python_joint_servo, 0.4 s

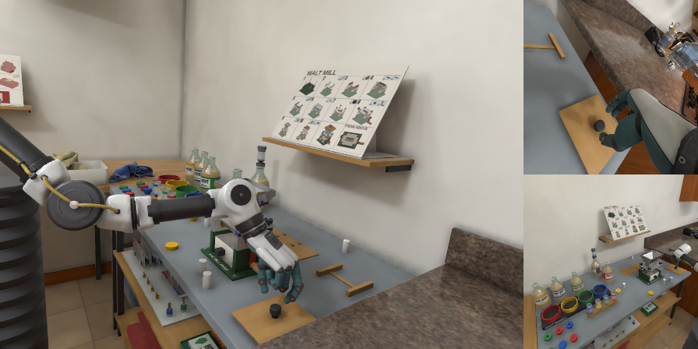R joints 36 25 57 -8 -69 50, 561 -537 74, 1 0 -100, 51 -86 0, 40, tips 15 19 125, 24 74 125, 6 74 125, -10 41 66, -21 39 59. Torso joints 418. Base. Camera 142 -1021 471, 57 79 -22, 82 -57 8
arm.servo_j([0.635, 0.429, 0.986, -0.140, -1.206, 0.878])
arm.gripper.move(0.040)
arm.move_thumb(0.015, 0.019, 0.125)
arm.move_index(0.024, 0.074, 0.125)
arm.move_middle(0.006, 0.074, 0.125)
arm.move_ring(-0.010, 0.041, 0.066)
arm.move_little(-0.021, 0.039, 0.059)
torso.move(0.418)
base.move(0.000, 0.000, 0.000)

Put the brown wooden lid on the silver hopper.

arm.servo_j([0.640, 0.412, 0.894, -0.169, -1.125, 0.898])
arm.move_index(0.024, 0.075, 0.125)
arm.move_ring(-0.010, 0.041, 0.065)
